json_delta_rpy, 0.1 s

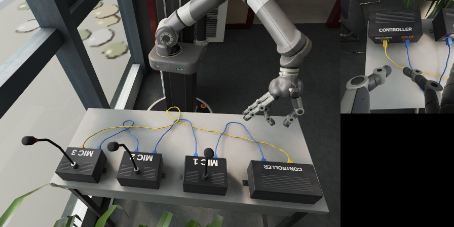R 448 584 155, 47 8 -88, 11 -99 -3, 27, tips 0 -26 176, 30 125 157, 0 24 178, -30 125 157. Base. Camera 1075 400 831, -61 -27 -74, -32 95 -8

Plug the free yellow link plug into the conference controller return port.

{"done": true}
